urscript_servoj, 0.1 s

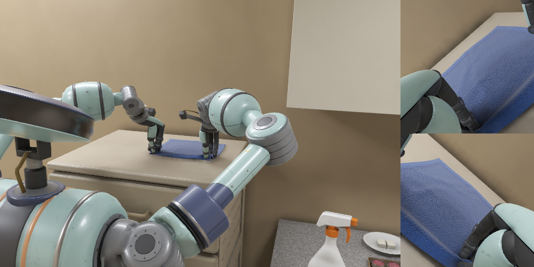R joints -52 145 66 85 97 -60 38, 650 -166 1246, 4 1 -100, 98 20 4, 2, tips 16 41 122, 20 58 125, 4 58 124, -12 54 121. L joints 120 17 -101 77 88 -67 50, 653 14 1248, 5 -2 -100, -97 22 -5, 0, tips 15 -37 124, 22 -51 126, 4 -51 124, -12 -47 122. Torso joints 448. Camera -503 -471 1617, 93 27 -24, 28 -96 2
servoj([-0.9005, 2.5304, 1.1476, 1.4882, 1.6860, -1.0413, 0.6715]) # right
rq_move(250) # right
set_thumb([0.016, 0.041, 0.122]) # right
set_index([0.020, 0.058, 0.125]) # right
set_middle([0.004, 0.058, 0.124]) # right
set_ring([-0.012, 0.054, 0.121]) # right
servoj([2.0941, 0.3051, -1.7705, 1.3355, 1.5416, -1.1617, 0.8681]) # left
rq_move(255) # left
set_thumb([0.015, -0.037, 0.124]) # left
set_index([0.022, -0.051, 0.126]) # left
set_middle([0.004, -0.051, 0.124]) # left
set_ring([-0.012, -0.047, 0.122]) # left
set_torso([0.448])

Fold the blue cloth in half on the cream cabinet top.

servoj([-0.8555, 2.5056, 1.1478, 1.5457, 1.6950, -1.0707, 0.6966]) # right
rq_move(255) # right
set_thumb([0.017, 0.051, 0.118]) # right
set_index([0.021, 0.050, 0.122]) # right
set_middle([0.004, 0.055, 0.123]) # right
servoj([2.1245, 0.3302, -1.7584, 1.3996, 1.5458, -1.1909, 0.9036]) # left
set_thumb([0.016, -0.055, 0.118]) # left
set_index([0.020, -0.038, 0.121]) # left
set_middle([0.004, -0.049, 0.123]) # left
